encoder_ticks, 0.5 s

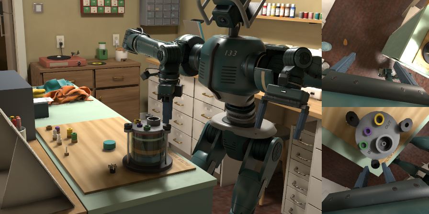R joints 105 2 -97 77 -74 88 -49, 449 62 191, -1 -1 -100, -83 -55 1, 37. L joints 130 97 -108 127 -91 92 -150, 359 407 220, 34 0 -94, -1 -100 0, 110. Torso joints 354. Base. Camera 1332 928 575, -67 -69 -27, -72 70 2
3244,2070,945,2929,1210,3048,1486,37,3524,3155,816,3490,1011,3099,336,110,354,0,0,2048

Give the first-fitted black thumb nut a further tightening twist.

3219,2078,931,2951,1186,3013,1486,18,3524,3155,816,3490,1011,3099,336,110,354,0,0,2048
